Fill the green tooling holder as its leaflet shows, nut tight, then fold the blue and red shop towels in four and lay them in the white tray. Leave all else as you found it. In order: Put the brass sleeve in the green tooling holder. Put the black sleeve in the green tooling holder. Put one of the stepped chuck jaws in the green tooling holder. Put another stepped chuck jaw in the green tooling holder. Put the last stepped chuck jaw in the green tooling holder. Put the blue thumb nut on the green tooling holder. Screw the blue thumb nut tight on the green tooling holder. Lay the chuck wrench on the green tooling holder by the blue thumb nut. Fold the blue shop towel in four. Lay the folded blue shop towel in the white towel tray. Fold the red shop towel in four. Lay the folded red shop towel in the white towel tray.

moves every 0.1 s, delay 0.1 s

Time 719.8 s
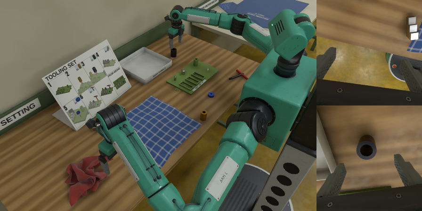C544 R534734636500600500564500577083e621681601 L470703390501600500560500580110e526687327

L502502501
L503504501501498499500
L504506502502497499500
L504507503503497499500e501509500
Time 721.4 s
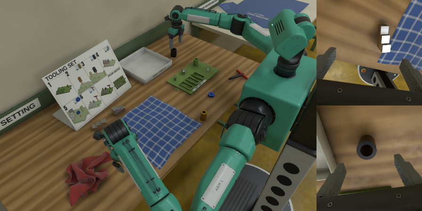C544 R534734636500600500564500577083e621681601 L478723409511596524544473586110e527708331

L513511538508499496500e491521517
L514509541508500496500e489520520
L516507545508500496500e487520523
L519504548507501495500e485519525
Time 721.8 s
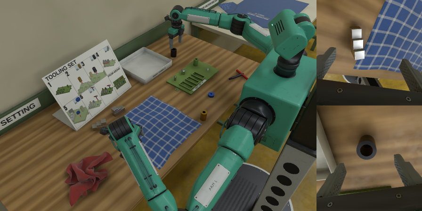C544 R534734636500600500564500577083e621681601 L483728426517592535541461583110e523717338

L521501550507502495500e483517528
L523497551507503496500
L526494552507504496500e481514534
L529492553506505496500e479510537
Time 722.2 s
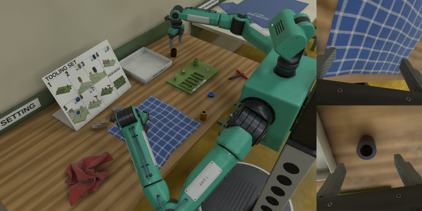C544 R534734636500600500564500577083e621681601 L493728452526586544541449576110e514726354

L533489552505506497500e478506538
L535487551505507497500e478502539
L538486548504507498500e478499540
L540485544503507499500e478495541
